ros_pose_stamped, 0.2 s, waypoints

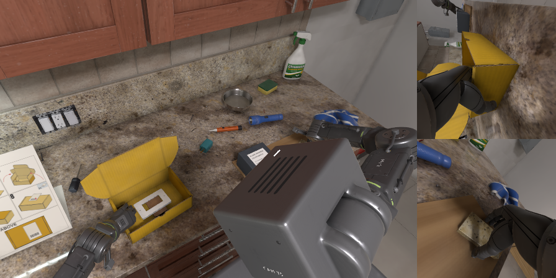R 406 -658 24, 0 0 -100, 33 -94 0, 64, tips 12 1 105, 18 77 105, 3 78 105, -11 77 102, -23 77 91. L 521 133 38, 64 5 -77, -6 100 1, 28, tips 12 -18 104, 18 -60 105, 3 -59 105, -11 -60 102, -23 -61 92. Base. Camera 42 165 868, 55 -42 -73, -57 -82 4
right_pose: {position: {x: 0.4058, y: -0.6580, z: 0.0240}, orientation: {x: -0.986, y: -0.166, z: 0.002, w: 0.001}}
right_gripper: {position: 0.0641}
right_thumb: {thumb_x: 0.0122, thumb_y: 0.0007, thumb_z: 0.1047}
right_index: {index_x: 0.0176, index_y: 0.0772, index_z: 0.1054}
right_middle: {middle_x: 0.0032, middle_y: 0.0776, middle_z: 0.1054}
right_ring: {ring_x: -0.0107, ring_y: 0.0774, ring_z: 0.1019}
right_little: {little_x: -0.0228, little_y: 0.0766, little_z: 0.0911}
left_pose: {position: {x: 0.5206, y: 0.1334, z: 0.0377}, orientation: {x: -0.024, y: 0.940, z: 0.017, w: 0.340}}
left_gripper: {position: 0.0285}
left_thumb: {thumb_x: 0.0118, thumb_y: -0.0184, thumb_z: 0.1041}
left_index: {index_x: 0.0178, index_y: -0.0596, index_z: 0.1055}
left_middle: {middle_x: 0.0030, middle_y: -0.0594, middle_z: 0.1047}
left_ring: {ring_x: -0.0107, ring_y: -0.0595, ring_z: 0.1021}
left_little: {little_x: -0.0228, little_y: -0.0612, little_z: 0.0915}
base: {forward: 0.0000, left: 0.0000, turn_left: 0.000}

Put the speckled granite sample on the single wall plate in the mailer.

right_pose: {position: {x: 0.4058, y: -0.6580, z: 0.0179}, orientation: {x: -0.986, y: -0.165, z: 0.001, w: -0.002}}
right_gripper: {position: 0.0640}
right_index: {index_x: 0.0176, index_y: 0.0774, index_z: 0.1054}
right_middle: {middle_x: 0.0032, middle_y: 0.0777, middle_z: 0.1054}
right_ring: {ring_x: -0.0106, ring_y: 0.0776, ring_z: 0.1019}
right_little: {little_x: -0.0234, little_y: 0.0793, little_z: 0.0899}
left_pose: {position: {x: 0.5203, y: 0.1335, z: 0.0378}, orientation: {x: -0.024, y: 0.940, z: 0.016, w: 0.340}}
left_gripper: {position: 0.0288}
left_thumb: {thumb_x: 0.0118, thumb_y: -0.0181, thumb_z: 0.1041}
left_index: {index_x: 0.0186, index_y: -0.0593, index_z: 0.1054}
left_middle: {middle_x: 0.0030, middle_y: -0.0596, middle_z: 0.1048}
left_ring: {ring_x: -0.0107, ring_y: -0.0595, ring_z: 0.1022}
left_little: {little_x: -0.0228, little_y: -0.0608, little_z: 0.0915}
base: {forward: 0.0001, left: 0.0001, turn_left: 0.001}
